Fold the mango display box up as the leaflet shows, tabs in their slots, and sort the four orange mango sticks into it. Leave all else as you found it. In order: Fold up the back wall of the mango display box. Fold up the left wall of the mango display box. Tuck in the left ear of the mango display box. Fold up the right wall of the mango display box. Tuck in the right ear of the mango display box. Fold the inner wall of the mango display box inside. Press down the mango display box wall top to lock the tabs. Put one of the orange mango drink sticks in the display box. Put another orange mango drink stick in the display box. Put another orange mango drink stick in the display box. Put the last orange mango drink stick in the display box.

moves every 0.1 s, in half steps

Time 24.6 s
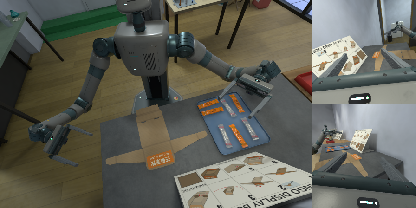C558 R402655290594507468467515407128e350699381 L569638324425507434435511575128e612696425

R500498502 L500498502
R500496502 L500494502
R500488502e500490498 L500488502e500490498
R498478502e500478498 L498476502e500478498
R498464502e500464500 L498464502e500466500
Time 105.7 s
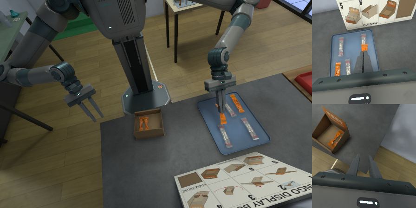C558 R410657329528587458417500444030e309611375 L564664335514581444403501476002e600594443

L319502559501508503500
L312504536499510502500e453552414
L308504514499510502500
L306504499500508500500
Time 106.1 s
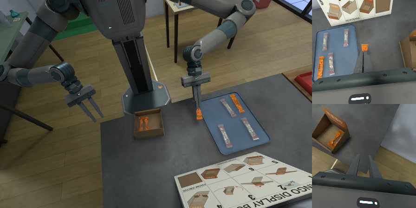C558 R410657329528587458417500444030e310611375 L536665342511581443402500481002e594601433

L307502489500508500500e399564358
L307502480500508500500e384560357
L309500476500508500500e371554360
L309502474500508500500e358550367
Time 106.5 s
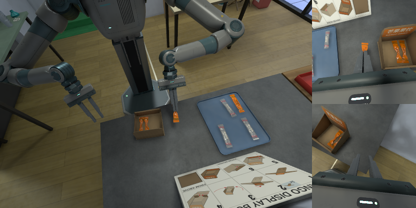C558 R410657329528587458417500444030e310611375 L506665339509581443401500485002e578611411

L309502476500508500500e350546376
L318502476500508500500e350538392
L365500484
L423498493499504502500
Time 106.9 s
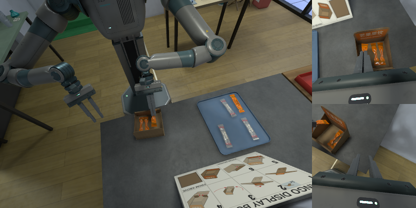C558 R410657329528587458417500444030e310611375 L478666335507582443401501489002e555617393

hold
L495498502
hold
hold
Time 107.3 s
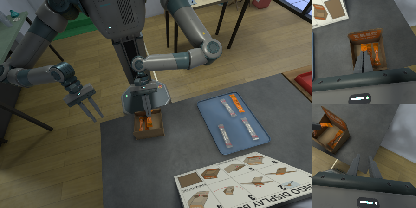C558 R410657329528587458417500444030e310611375 L474666335506582442401500490002e552618392

hold
hold
hold
L503498504
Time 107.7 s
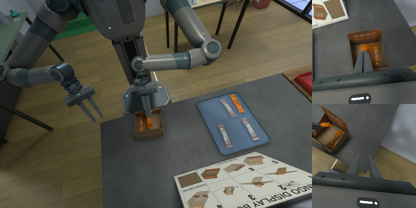C558 R410657329528587458417500444030e310611375 L474666334506582442401500490002e552618392

hold
hold
hold
hold
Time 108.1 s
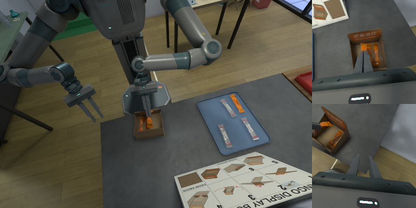C558 R410657329528587458417500444030e310611375 L474666335506582442401500490002e552618392

hold
L504540493
L504580482
L505604480
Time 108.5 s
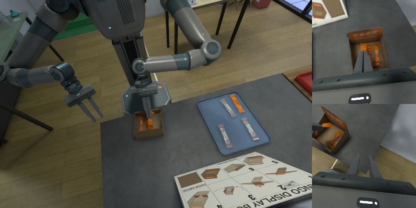C558 R410657329528587458417500444030e310611375 L474671333506582443401500489002e552620393

L504600484e491540522
L502586492
L503572499
L502548501
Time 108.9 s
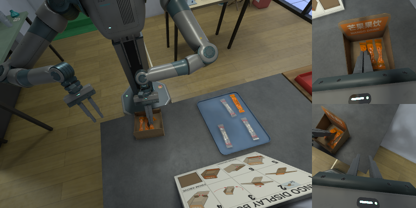C558 R410657329528587458417500444030e310611375 L475685331506582443401500489002e551626397

L501526503500500500513
L501510503
hold
hold
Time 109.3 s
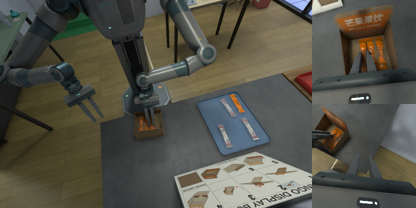C558 R410657329528587458417500444030e310611375 L475689331506582443401500489015e550628398

hold
hold
hold
L501456503
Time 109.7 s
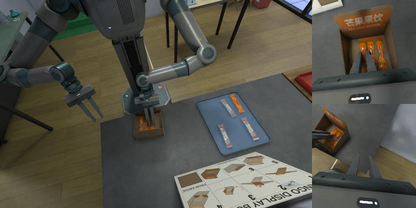C558 R410657329528587458417500444030e310611375 L475689331506582443401500489015e550628398

L504414502500500500503
L518372504e525436472
L539360511500498500505e544426479
L585386522e579428512
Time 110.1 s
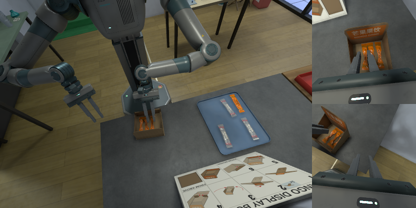C558 R410657329528587458417500444030e310611375 L477674331506582442401500489023e554621395

L627426532500498500506e611440555
L661464540503496499500e633450591
L677486544502496501506e638454618
L681496545502496501500e633452631
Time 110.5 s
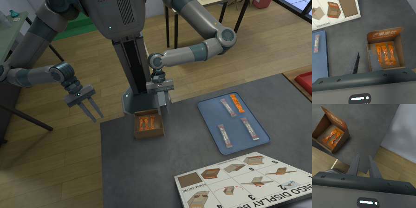C558 R410657329528586458417500444030e310611375 L498665336507582443401500488035e572612405

L681502545502496501506e625448640
L678502546e614444648
L681502545501496498506e600442650
L681502545501496498500e587434648
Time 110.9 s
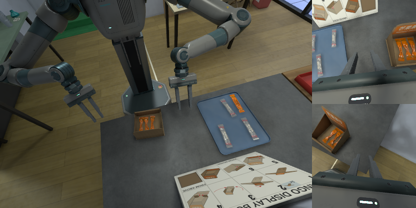C558 R410657329528586458417500444030e309611375 L526665343508582444401500486047e591604428

L681502545501496498506
L681502545502496501500
L681502545502496501506
L681502545
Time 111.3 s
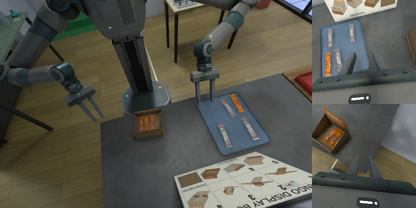C558 R410657329528587458417500444030e309611375 L554666350509583445401500484059e602594451

L681502545500496500507
L679502544500496500500
L677506544500496500514
L666524540501496498500e507462566
